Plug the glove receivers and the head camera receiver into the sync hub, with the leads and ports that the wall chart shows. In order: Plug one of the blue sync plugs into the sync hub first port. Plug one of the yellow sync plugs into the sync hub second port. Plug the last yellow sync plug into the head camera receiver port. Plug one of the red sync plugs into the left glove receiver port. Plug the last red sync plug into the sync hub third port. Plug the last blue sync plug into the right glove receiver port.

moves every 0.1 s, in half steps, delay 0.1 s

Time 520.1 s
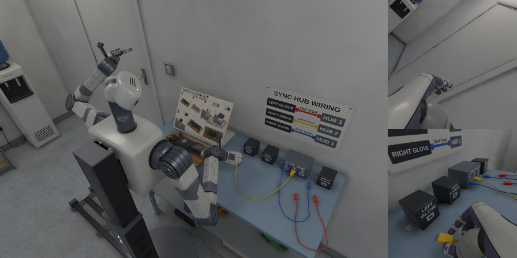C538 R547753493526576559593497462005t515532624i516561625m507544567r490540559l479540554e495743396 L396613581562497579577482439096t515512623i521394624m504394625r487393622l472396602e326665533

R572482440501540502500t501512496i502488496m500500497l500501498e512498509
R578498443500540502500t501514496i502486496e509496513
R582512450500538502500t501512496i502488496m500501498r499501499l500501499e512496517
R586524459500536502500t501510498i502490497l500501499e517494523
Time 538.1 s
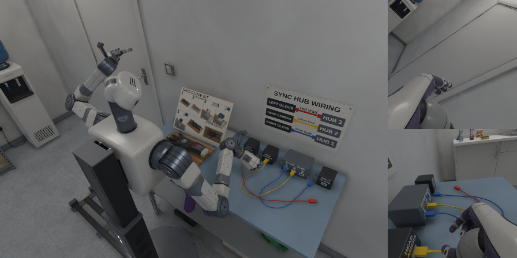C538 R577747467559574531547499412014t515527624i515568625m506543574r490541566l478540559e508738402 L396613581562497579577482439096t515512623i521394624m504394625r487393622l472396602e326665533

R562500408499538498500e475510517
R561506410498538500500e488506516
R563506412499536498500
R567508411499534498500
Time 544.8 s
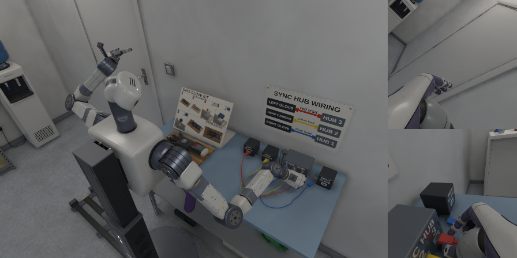C538 R621758452544573552576500435007t515530624i516559625m506545563r490543556l478542551e519731387 L396613581562497579577482439096t515512623i521394624m504394625r487393622l472396602e326665533

R501500504t502521493i503480492
R503500511t504530488i506472486
R504502516t503527489i505474487
R504502517t504529487i506471485
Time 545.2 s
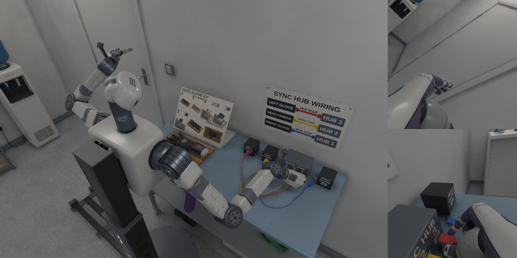C538 R621757452544573552576500435005t515532624i516558625m506545563r490543556l478542551e519731389 L396613581562497579577482439096t515512623i521394624m504394625r487393622l472396602e326665533

R504502517t505529488
R504502517t505527488
hold
hold
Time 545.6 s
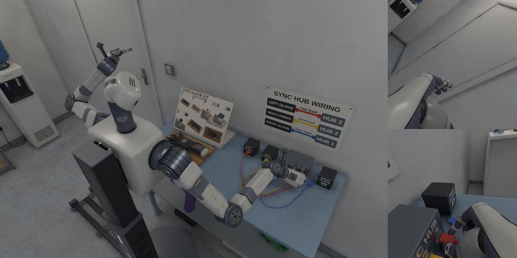C538 R621757453545573551576500435005t515533623i516559625m506545563r490543556l478542551e519731389 L396613581562497579577482439096t515512623i521394624m504394625r487393622l472396602e326665533

R506504516
R510504519t505528488i506469484
R509504521t506528488
R509506523
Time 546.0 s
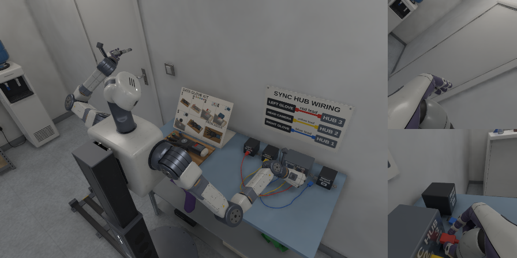C538 R622757454545573551576500435004t515533623i516559625m506545563r490543556l478542551e520731391 L396613581562497579577482439096t515512623i521394624m504394625r487393622l472396602e326665533

hold
R503504519t504529488i506468484
R503502513
R501502506
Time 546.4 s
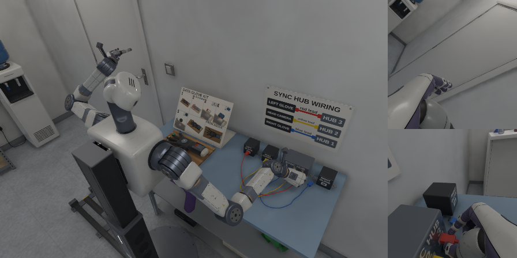C538 R622758454545573551575500434004t514533623i516559625m506545563r490543556l478542551e520731391 L396612580562496579577482439096t515512623i521394624m504394625r487393622l472396602e326665533

R501502504
hold
hold
R500502502
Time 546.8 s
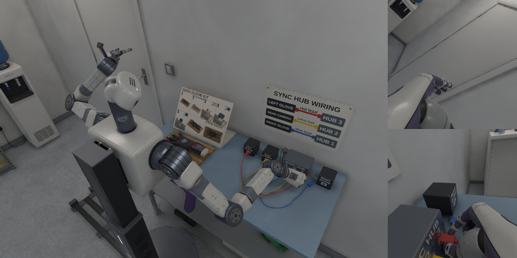C538 R622758454544573552576500435004t514533623i516559625m506545563r490543556l478542551e520731390 L396613581562497579577482439096t515512623i521394624m504394625r487393622l472396602e326665533

R497502497
hold
hold
hold
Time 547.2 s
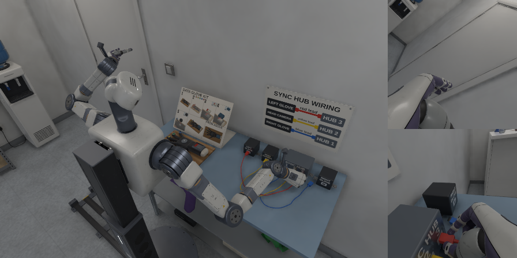C538 R622758453544573552576500435005t515533623i516559625m506545563r490543556l478542551e519731389 L396613581562497579577482439096t515512623i521394624m504394625r487393622l472396602e326665533

Rt502522492i504475489
R500500500t500508498i501491497
Rt500499500i500501500
R500500502t500497500i500503500
Rt500496500i500505500
R499498498t500494500i499507499m500498503r500498503l500498504
R496490491t500497501m500499503r500499503l500499503
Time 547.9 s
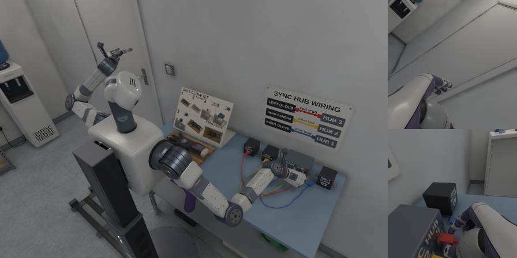C538 R622758453544573552576500435010t515529624i516562626m506545563r490543556l478542551e519731390 L396613581562497579577482439096t515512623i521394624m504394625r487393622l472396602e326665533

R492478482i499503500m500499507r500498507l501498506e500494473
R491466463m500500506r500500504
R493464445500504498500m500501505l500500503
R502478433499510496500i500499500m500501503r500500502l500500502
